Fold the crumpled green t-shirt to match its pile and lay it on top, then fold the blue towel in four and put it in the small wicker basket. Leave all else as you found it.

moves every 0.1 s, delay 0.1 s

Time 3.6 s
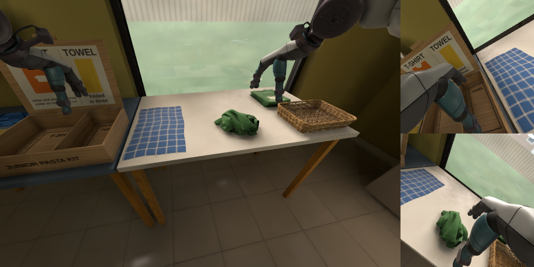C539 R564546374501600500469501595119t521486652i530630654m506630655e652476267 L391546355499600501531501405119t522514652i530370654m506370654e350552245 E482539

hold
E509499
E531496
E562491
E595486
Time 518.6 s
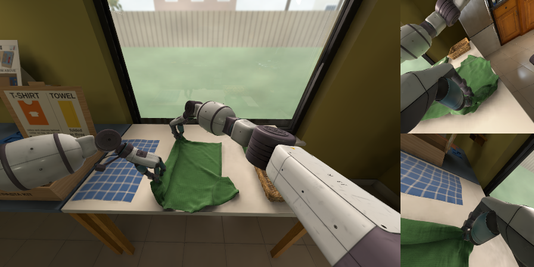C535 R464630426500600500411500547000t521548654i531564655m506561655e552565325 L448626344513599501401513491000t520452654i534437655m505436654e342558262 E500535

R495511501 L490518502500500503500
R497509501 L494514501500500503500
L497508500
R499502500 L499503500
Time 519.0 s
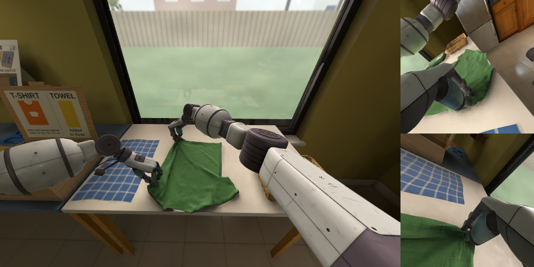C535 R461635427500600500412500547000t521548654i531564655m506561655e547567324 L444634344509600501401509491000t520452654i534437655m505436654e342559262 E500535

R500500500
hold
hold
Lt504471488i495519492
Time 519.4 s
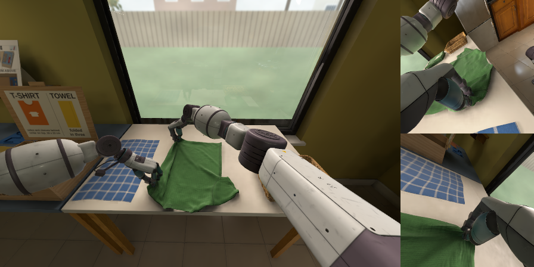C535 R461635427500600500412500547000t521548654i531564655m506561655e547567325 L443635344509600501401509491000t520452654i534437655m505436654e342560262 E500535

Lt503481492i495511495m501501498
Lt503502498i499491501m500488500
Lt505517500i503480500m501481501
Lt505518500i501481499m500482500
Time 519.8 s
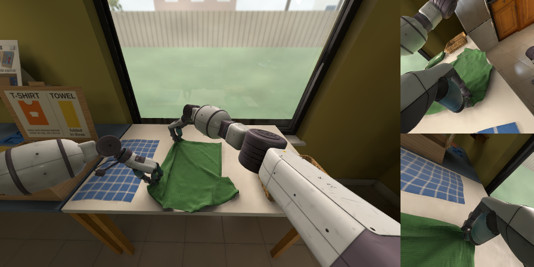C535 R461635427500600500412500547000t521548654i531564655m506561655e547567325 L443635344509600501401509491001t518454653i529436655m506430654e342560262 E500535

Lt502516500i500480497m500488500
Lt500506500i500490499
Li500495501
Lt500499500i500500501
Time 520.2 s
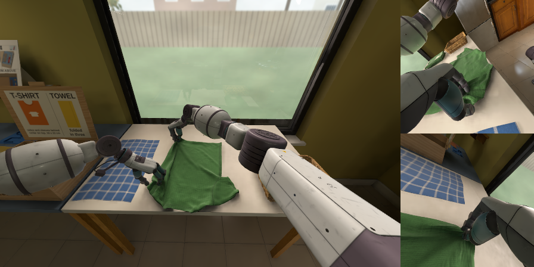C535 R461635427500600500412500547000t521548654i531564655m506561655e547567324 L443635344509600501401509491037t521471653i530413654m506414654e342560262 E500535

hold
Lm500501500
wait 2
L500494500t500502500i500498500m500497500
L499487500
L497480500t500502500
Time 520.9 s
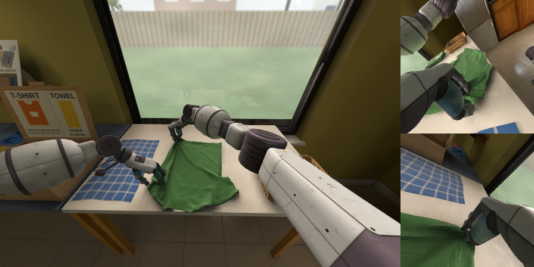C535 R461635427500600500412500547000t521548654i531564655m506561655e547567324 L443633344509600501401509491037t521471653i530413655m506413654e342559262 E500535

L495477501
L492476505500500499500
L489480509500500498500e498491499
L488486511
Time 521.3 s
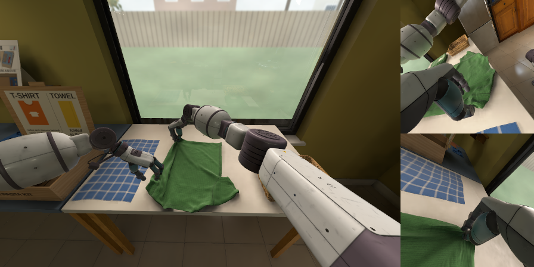C535 R461635427500600500412500547000t521548654i531564655m506561655e547567325 L441624345509600501401509491040t521472653i530412655m506411654e341557261 E500535

L490491510
L494496506
hold
hold
